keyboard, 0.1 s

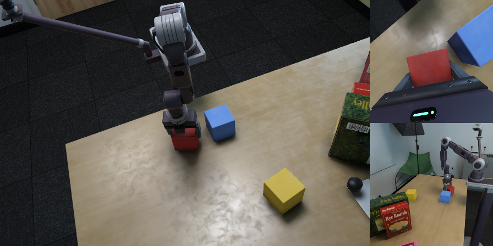R -144 996 749, 2 98 20, 100 0 -8, 88. Camera 1041, -11 77 62, 99 15 0

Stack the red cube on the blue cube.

> x10
